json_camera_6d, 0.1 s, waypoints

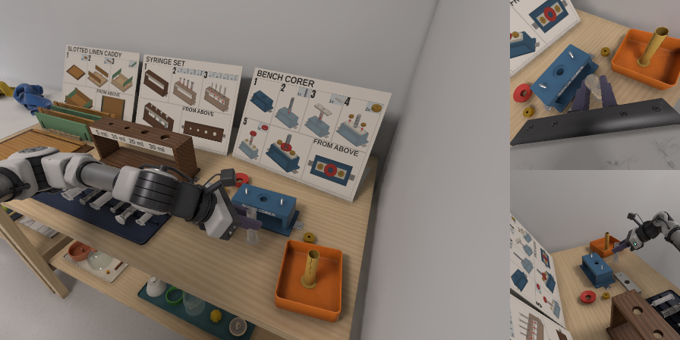R -5 108 587, 72 32 61, 38 55 -74, 19. Base. Camera 529, -1 -80 -60
{"arm": {"position": [-0.005, 0.108, 0.587], "rotation": [0.578, -0.769, -0.274, 0.383, 0.552, -0.740], "gripper": 0.019}, "base": [0.000, 0.000, 0.000]}

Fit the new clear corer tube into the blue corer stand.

{"arm": {"position": [0.007, 0.043, 0.594], "rotation": [0.598, -0.737, -0.315, 0.302, 0.571, -0.763], "gripper": 0.014}, "base": [0.000, 0.000, 0.000]}
